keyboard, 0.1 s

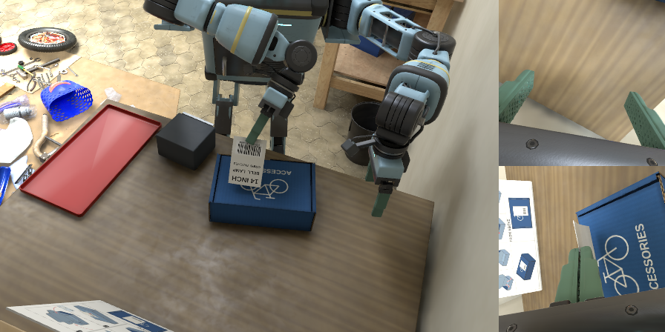R 42 709 739, -46 74 -49, 11 60 79, 0. L 311 753 626, -1 99 -12, 8 12 99, 100. Base. Camera 906, 4 73 68, 100 -5 0

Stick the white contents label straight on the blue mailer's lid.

R> d6 s10 i1 q1
